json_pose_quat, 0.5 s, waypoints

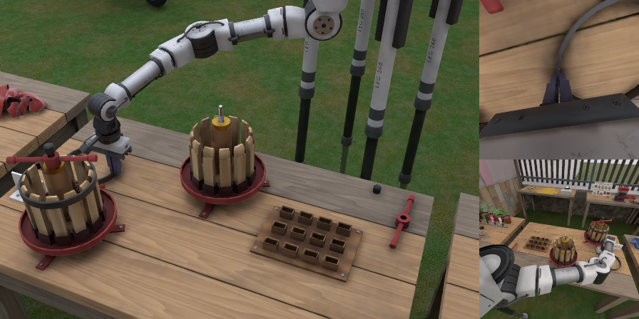R 882 -178 15, 0 0 -100, 48 -88 0, 5. Base. Camera 1329 1016 1016, -48 -62 -62, -79 61 -1
{"arm": {"position": [0.882, -0.178, 0.015], "rotation": [0.001, 0.969, 0.249, 0.002], "gripper": 0.005}, "base": [0.000, 0.000, 0.000]}

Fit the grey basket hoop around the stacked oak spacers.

{"arm": {"position": [0.866, -0.158, 0.091], "rotation": [0.003, 0.968, 0.251, 0.000], "gripper": 0.000}}
